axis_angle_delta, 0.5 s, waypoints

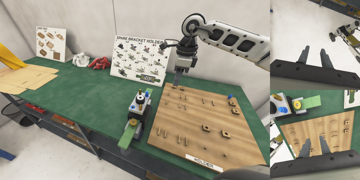R 409 -327 993, 0 0 -100, 76 -65 0, 29. L 291 435 979, -1 0 -100, -62 -79 1, 36. Base. Head -20 40. Camera 120 -29 1255, 72 -26 -65, -34 -94 0

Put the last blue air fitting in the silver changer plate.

right position: -3.3 -19.0 -4.9; rotation: 0.00 0.00 -1.00 30.9
left position: 0.0 0.0 0.0; rotation: 1.00 0.04 -0.09 0.1
base: 0.0 0.0 0.0
